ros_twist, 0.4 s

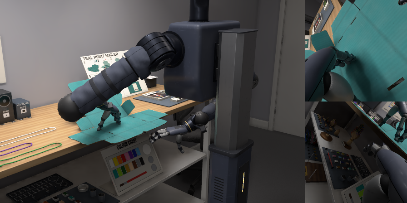R 263 -91 756, 25 35 -91, 53 73 43, 96, tips 15 -36 106, 21 130 107, 4 130 108, -13 131 104, -31 125 83. L 475 73 874, 26 -3 -97, 6 100 -2, 96, tips 15 12 123, 21 -106 124, 4 -106 125, -13 -107 122, -28 -103 103. Base. Camera -639 1066 1418, 62 -73 -28, -76 -65 -1

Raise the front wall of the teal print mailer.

right_twist: {linear: {x: -0.005, y: 0.001, z: 0.118}, angular: {x: -0.01, y: 0.01, z: 0.00}}
right_gripper: {position: 0.096}
right_thumb: {thumb_x: 0.000, thumb_y: 0.000, thumb_z: 0.000}
right_index: {index_x: 0.000, index_y: 0.000, index_z: 0.000}
right_middle: {middle_x: 0.000, middle_y: 0.000, middle_z: 0.000}
right_ring: {ring_x: 0.000, ring_y: 0.000, ring_z: 0.000}
right_little: {little_x: 0.000, little_y: 0.000, little_z: 0.000}
left_twist: {linear: {x: 0.000, y: 0.000, z: 0.000}, angular: {x: 0.00, y: 0.00, z: 0.00}}
left_gripper: {position: 0.088}
left_thumb: {thumb_x: 0.001, thumb_y: 0.000, thumb_z: -0.002}
left_index: {index_x: -0.002, index_y: 0.000, index_z: -0.002}
left_middle: {middle_x: 0.001, middle_y: -0.002, middle_z: 0.000}
left_ring: {ring_x: 0.000, ring_y: 0.000, ring_z: 0.000}
left_little: {little_x: 0.000, little_y: 0.000, little_z: 0.000}
cmd_vel: {linear: {x: 0.000, y: 0.000}, angular: {z: 0.000}}
